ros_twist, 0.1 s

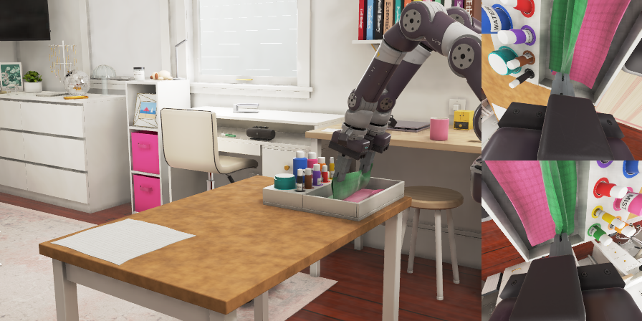R 512 -91 96, 28 -15 -95, 96 4 28, 2. L 514 74 98, 29 0 -96, -96 1 -29, 3. Base. Camera -238 1549 465, 59 -79 -19, -80 -59 -2

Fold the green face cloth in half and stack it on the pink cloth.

right_twist: {linear: {x: -0.009, y: -0.005, z: -0.002}, angular: {x: 0.00, y: 0.00, z: 0.00}}
right_gripper: {position: 0.000}
left_twist: {linear: {x: -0.005, y: 0.000, z: 0.000}, angular: {x: 0.00, y: 0.00, z: 0.00}}
left_gripper: {position: 0.005}
cmd_vel: {linear: {x: 0.000, y: 0.000}, angular: {z: 0.00}}
